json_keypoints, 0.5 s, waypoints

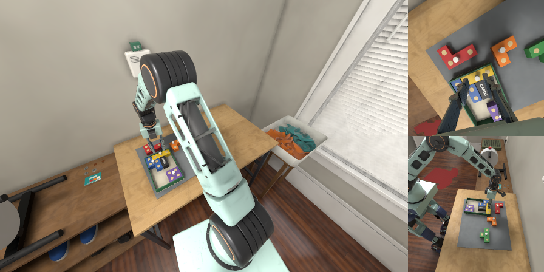R 556 155 94, 1 1 -100, -2 -100 -1, 40. Base. Camera -6 104 703, 65 -27 -71, -39 -92 0
{"arm": {"points": [555.7, 153.2, 214.4, 557.0, 185.0, 94.8, 555.7, 124.7, 94.0]}, "base": [0.0, 0.0, 0.000]}

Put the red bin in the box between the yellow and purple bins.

{"arm": {"points": [613.7, 188.9, 224.2, 617.3, 220.1, 104.6, 610.7, 160.2, 103.9]}, "base": [-0.1, 0.1, 0.000]}
